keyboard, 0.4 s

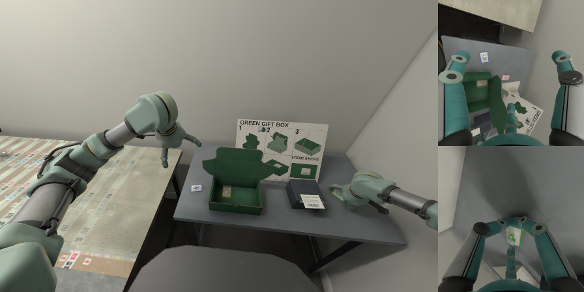R 588 663 382, 38 88 27, -91 41 -4, 46, tips 0 -8 147, 7 4 147, -66 38 147. L -158 397 448, -5 88 47, -58 -40 71, 142, tips 0 82 147, 71 -41 147, -71 -41 147. Base. Head 6 41. Camera 681, 0 66 75, 100 0 0

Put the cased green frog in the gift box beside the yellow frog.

R> d1 x5 middle 6 -3 0
